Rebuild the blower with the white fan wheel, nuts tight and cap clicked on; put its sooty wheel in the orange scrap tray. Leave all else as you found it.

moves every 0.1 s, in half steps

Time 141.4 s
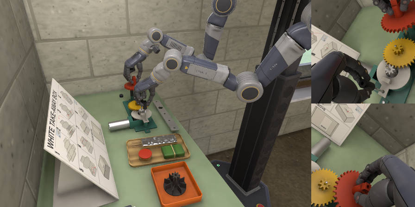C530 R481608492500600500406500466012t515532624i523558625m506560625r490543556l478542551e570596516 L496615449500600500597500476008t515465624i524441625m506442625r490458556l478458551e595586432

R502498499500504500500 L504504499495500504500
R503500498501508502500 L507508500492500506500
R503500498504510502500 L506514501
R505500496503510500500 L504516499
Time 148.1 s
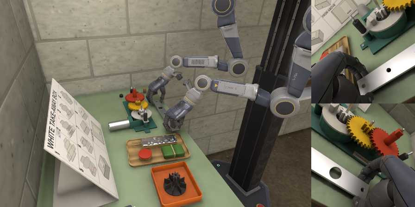C530 R509644502500600500406500467031t515524624i523570625m506569625r490540560l479540554e609592502 L529644445500600500594500533031t515476624i523430625m506430625r490460562l479461556e627597422

R503480500m500491497r500501497l500500498 L503480500l500500498
R503470500 L502470499m500508498r500500497l500500498
R498458501 L500458500
R488438501r500501498l500501499 L491438502r500499497l500499498
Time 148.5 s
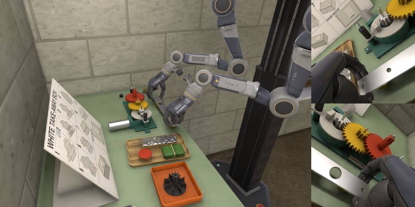C530 R509638502500600500406500467031t515524624i523570625m506570625r490541558l479540552e608592502 L529638445500600500594500533031t515476624i523430625m507430625r491460559l479460554e626597422

R477418503 L477418503
R459410506 L462410506
R446414508500498500500r500502499l500501499 L447414510r499499498l500499498e434482548
R431426512 L433426511500498500500
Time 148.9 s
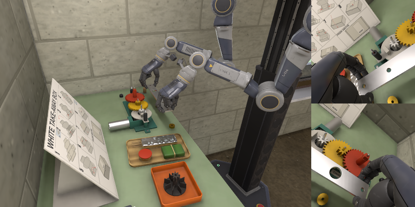C530 R498618504500600500406500466031t515524624i523570625m506569625r490542556l478541551e595596507 L519618447500600500594500533031t515476624i523430625m507430625r490458557l479459552e616595429

R420442513 L423442514
R411466512 L414466513
R411488512500498500500 L414490513500498500500r500498500
R432506509 L434508510
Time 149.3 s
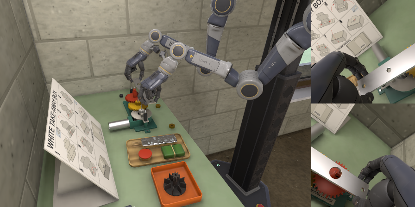C530 R479612507501600500406501465031t515524624i523570625m506570625r490543556l478542551e573596516 L500612450501600500594499534031t515476624i523430625m507430625r490457556l478459551e598587438

R456512506 L458514507
R482508503 L481510502
hold
R504498499
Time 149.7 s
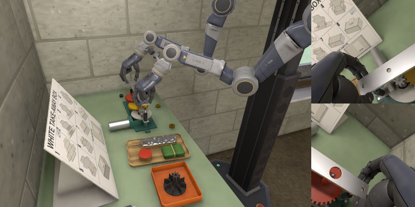C530 R475614507501600500406501465031t515524624i523570625m506569625r490543556l478542551e568595517 L496614450500600500594500535031t515476624i523430625m507430625r490457556l478459551e594584439

hold
hold
R502502499 L503504500
R504506499501500502500 L504508499
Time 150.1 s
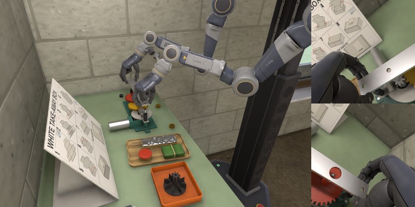C530 R475615507500600500406501465031t515524624i523570625m506570625r490543556l478542551e568595517 L496615450500600500594500535031t515476624i523430625m507430625r490457556l478459551e594584439

R504516499 L504516499
R504522499 L503522498
R504526499 L503526498
R502526499 L502526499
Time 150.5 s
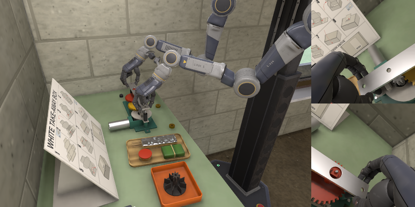C530 R475620507500600501406500465031t515524624i523570625m506569625r490543556l478542551e571596516 L496620450500600500594500534031t515476624i523430625m507430625r490457556l478459551e595585438

R502524499 L502524499
R503518500 L504520499
R503508500 L504510499
hold
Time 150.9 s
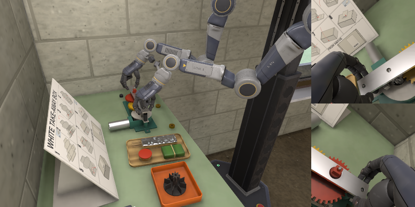C530 R475624507500600501406500465031t515524624i523570625m506569625r490543556l478542551e572596516 L496624450500600500594500534031t515476624i523430625m507430625r490457556l478459551e596585437

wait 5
L503496498
hold
L503498498
hold
hold
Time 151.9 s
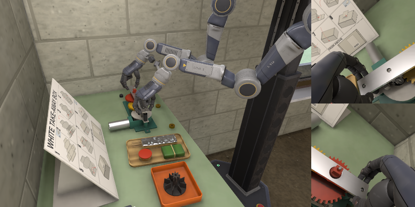C530 R475624507500600501406500465031t515524624i523570625m506569625r490543556l478542551e572596516 L496624450500600500594500534031t515476624i523430625m507430625r490457556l478459551e596585437

R502502499 L503502498
R502506499 L503506498
R503510500 L503512498
R503512500t500513497i500495499m500493498 L503514500t500488498i500505499m499506498
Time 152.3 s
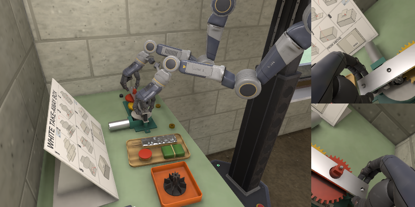C530 R475626507500600501406500465031t515523624i523570625m506569625r490543556l478542551e572596515 L496626450500600500594500534031t515476624i523430625m507430625r490457556l478459551e596586437

R503510500t500504499i500498499m500498499 L503510500t500496500i500502500m500502500
R503504500t500499500i500501500m500501500 L502504499t500501500i500499500m500499500
Rt500498500i500502500m500502500 L503500498t500502500i500498500m500498500
Rt500497500i500503500m500503500 Lt500503500i500496500m500496500
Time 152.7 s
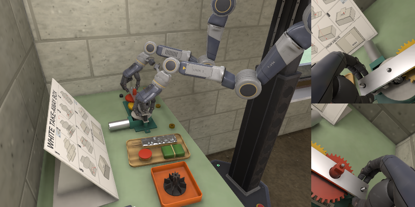C530 R475627507500600501406500465035t515521624i523571625m507571625r490543556l478542551e573596515 L496627450500600500594500535035t515479624i524428625m506428625r490457556l478459551e596586437

Rt500496500i500504500m500504500 Lt500504500i500496500m500496500
Rt500495500i500505500m500506500r500498504l500498504 Lt500504500i500496500m500495500r500502503l500500503
Rl500499503 Li500497500r500501503l500501503
Rr500498507l501498506 Lt500502500r500502506l501502506
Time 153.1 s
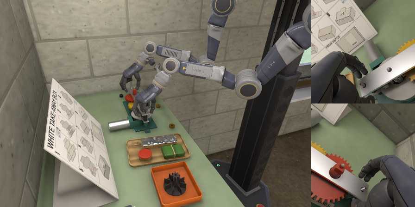C530 R475627507500600501406500465045t515517624i523576625m507577626r490541559l478540554e573596515 L496627450500600500594500535044t515482624i524424625m506423625r490458559l478459554e597586437

L503496500r500501503l500501504
R503490498l500500503 L503488500l500500503
R503478498r500500502l500500502 L503478500r500500502l500500502
R502468499r500500502l500500502 L502468499
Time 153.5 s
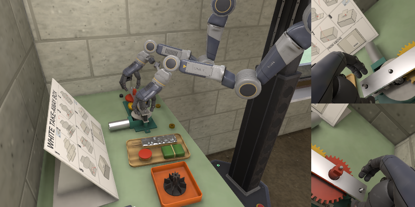C530 R475624507500600501406500466046t515516624i523577625m507578626r490541564l478540558e573596515 L496624450500600500594500535045t515483624i524423625m506423625r490459562l478460558e596586437

R506460498t500504500i500497500m500495499r500500503l501499502 L507462500500502500500t500496500i500503500m500504500r500501504l501501502
R527450492500494500500t500505500i500496500m500495499 L533464500500510500500i500501500m500502500
R551442484500486500500t500501500i500499500m500498500 L564474501500520500500t501490499i500504500m500505499r500501500l501500499
R577456476500480500500t500505500i500498500m500498500r500500499 L587492502500526500500t500499500i500501500m500501500r500500501l500500501
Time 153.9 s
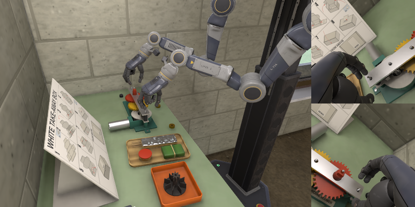C530 R482614505499600501409500459040t515519624i523574625m507574625r490541566l479539560e573596515 L505618451500600500597500525036t516477624i524426625m506426625r490460565l479461558e601588435

R591478471500476500500t500502500r499500500 L594510501500530500500t500492499i500504500m500505499r500500499l500500499
R591508471499474498500t500506499i500498500m500497499r500500499 L581538501500526500500t499503500i500501500m500501500r500500501l500500501
R583536474499476498500t500499500m500499500r500500501 L564564501500522500500t500495499i500503500m500503499
R569562478499480498500t500506499i500498500m500497500r500500499l500500499 L550578502500516500500t500504501i500500501m500499501r500500501
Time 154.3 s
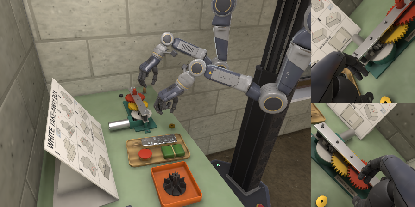C530 R501618499499600500417500444034t515523624i523572625m507572625r490540566l479539559e588597510 L521628451500600500600500507031t515475624i524429625m506429624r490460565l479461559e617595427

R557578482500484500500t500498501i500500501m500501501r500500501l500501500 L541576501500512500500
R545586486500488500500 L531560501500510500500i500499500
R536584491500490500500i500501500r500500501l500500501e545488476 L521542501500508500500
R527566492 L513520500
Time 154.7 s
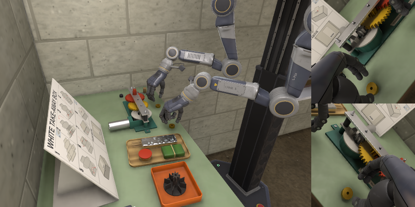C530 R510636496500600500423500436035t515522625i523572626m507572625r490540566l479539560e602594504 L527640451500600500600500500035t515478625i524428625m506428626r490460566l479461559e625597422

R516546495500496500500 L504506499
R510522497
R504506499
hold
hold
